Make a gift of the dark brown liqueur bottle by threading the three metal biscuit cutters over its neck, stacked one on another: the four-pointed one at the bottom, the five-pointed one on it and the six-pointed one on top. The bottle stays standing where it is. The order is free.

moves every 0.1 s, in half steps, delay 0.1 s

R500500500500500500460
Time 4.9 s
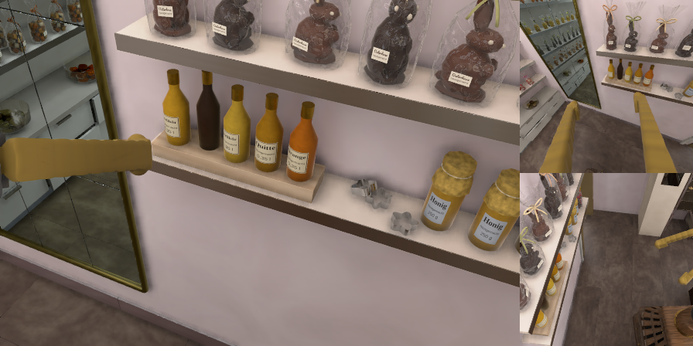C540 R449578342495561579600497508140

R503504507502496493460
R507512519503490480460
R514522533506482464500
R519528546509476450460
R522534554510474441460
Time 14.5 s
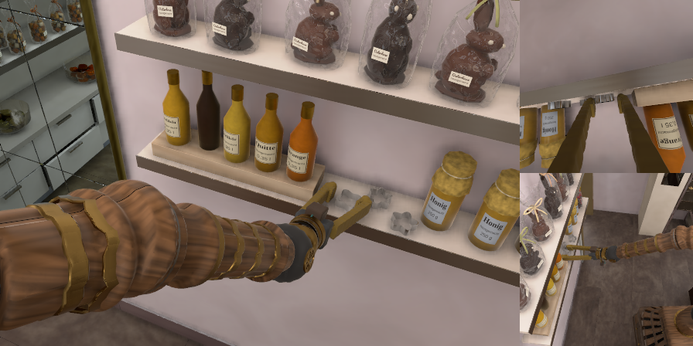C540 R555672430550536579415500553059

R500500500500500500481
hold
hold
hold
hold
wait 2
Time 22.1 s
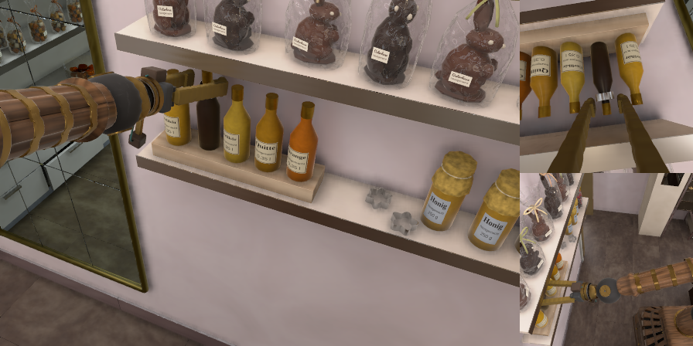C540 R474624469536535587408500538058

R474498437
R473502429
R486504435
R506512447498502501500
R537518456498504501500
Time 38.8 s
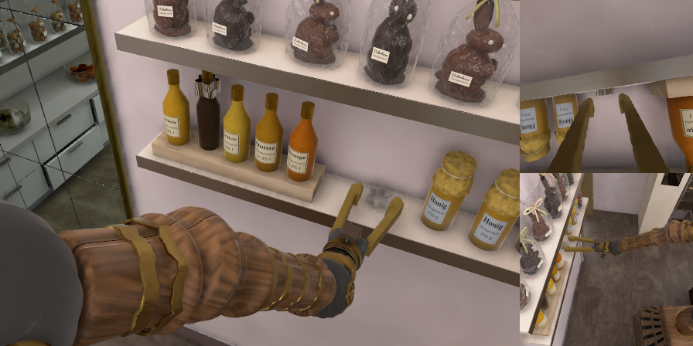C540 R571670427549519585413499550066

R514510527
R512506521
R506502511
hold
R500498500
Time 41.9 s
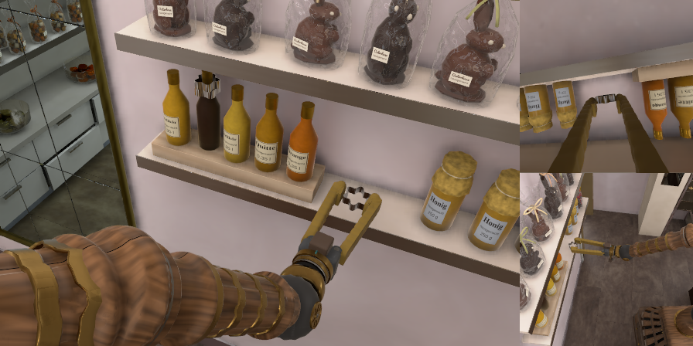C540 R551653416549507587413499549051

R422420527515496490500
R424422531515496490500
R424422531516498492500
R424424531518498491500
R422426531515496490500
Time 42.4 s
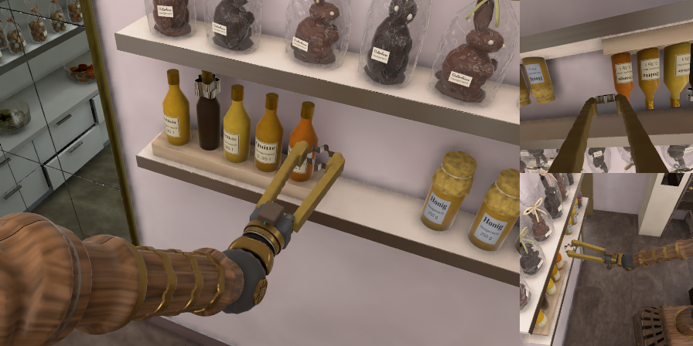C540 R530632423548491587412499548051

R416434533514496491500
R411442536512496493500
R408452539511494494500
R404462540509492495500
R400474542505492496500
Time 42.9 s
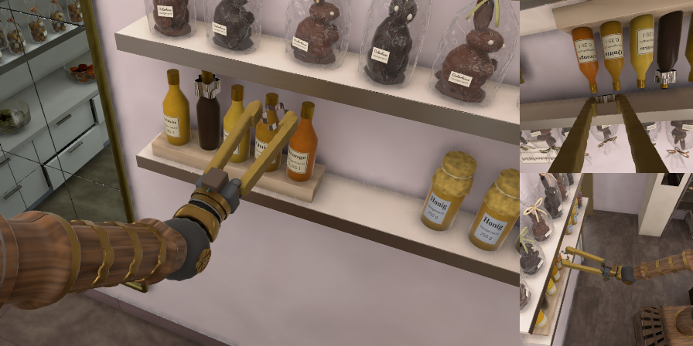C540 R505617433544479587411500545051

R398484542503492497500
R397490545502492499500
R397492545500490500500
R404494547
R413494547499492498500
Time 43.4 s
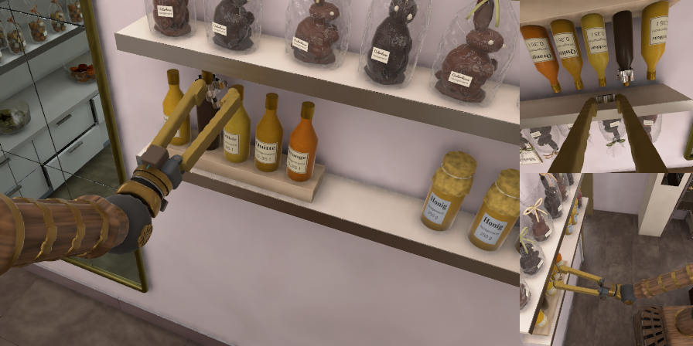C540 R477614445540478589409500541051

R434494542
R459496533
R481498518
hold
R500498500
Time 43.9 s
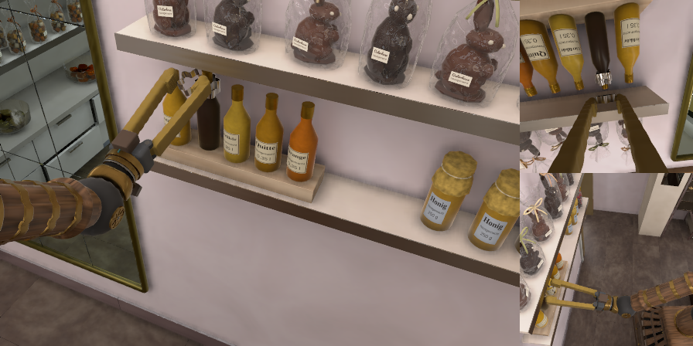C540 R467614452537478590408500538051

hold
R503498501
R508498516
R514496533
R519498544
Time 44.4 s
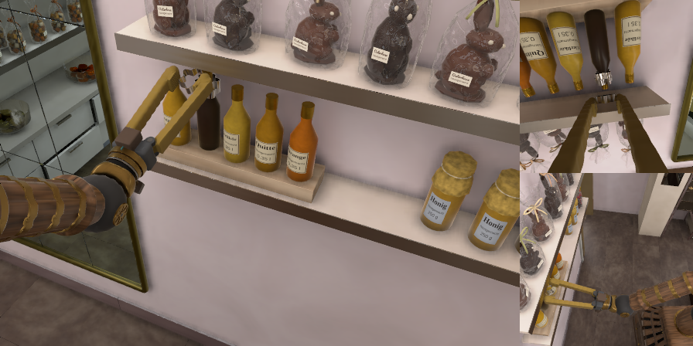C540 R469613456537478590408500538051

R522498547
R522498547
R519500546498500501500
R512502532494500502500
R506502515489500504500
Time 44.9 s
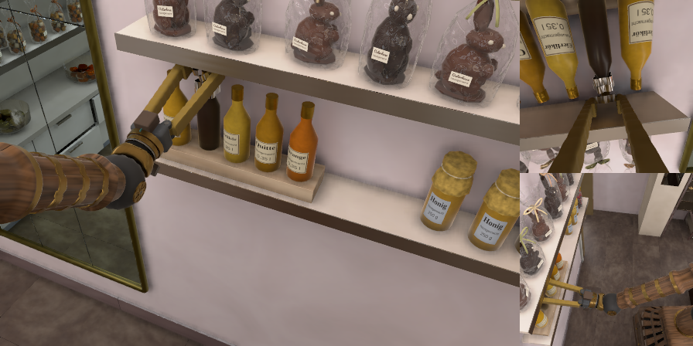C540 R474613468538480590408500538051

R504502505479500508500
R503504501472500511500
R500506500467500510500
R501506502467500510500
R501504502470502511500
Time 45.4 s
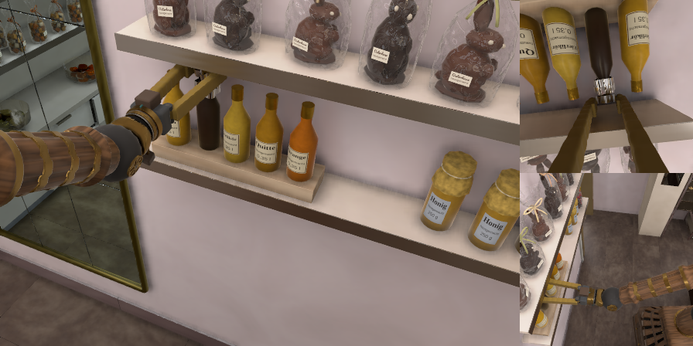C540 R474615469538504592408502538051

R501504502472502511500
R498506501478500508500
R498506501487498505500
R500504500494500502500
R502500499498500501500
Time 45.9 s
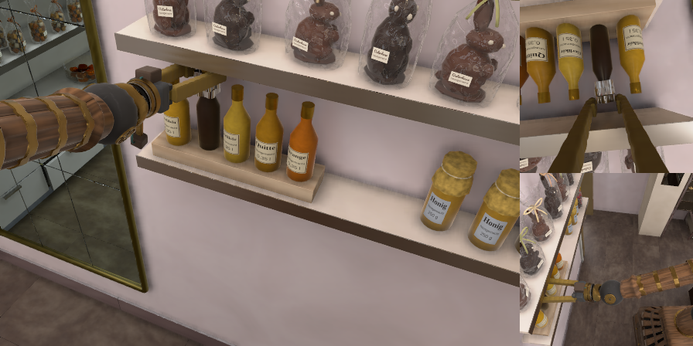C540 R474616469538522590408503538051

hold
hold
R500500500500500500515
hold
hold
hold
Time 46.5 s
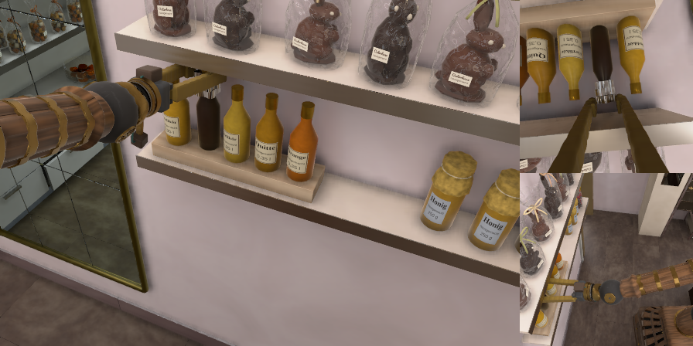C540 R474616469538523590408503538052

hold
hold
hold
hold
R494498485498500501500
R486500467494500502500
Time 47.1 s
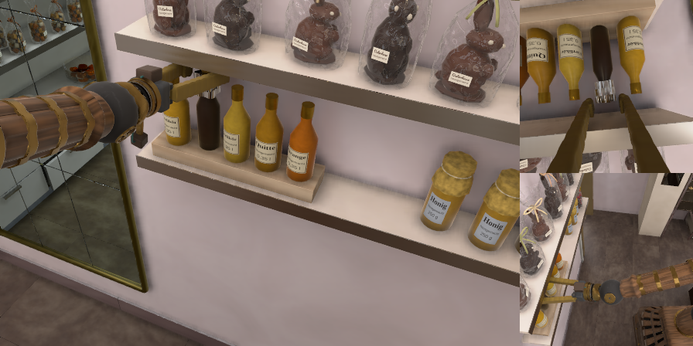C540 R474616469538523590408503538066

R477500451493500503500
R472502438491500504500
R468500425493500503500
R465502419493500503500
R466502421
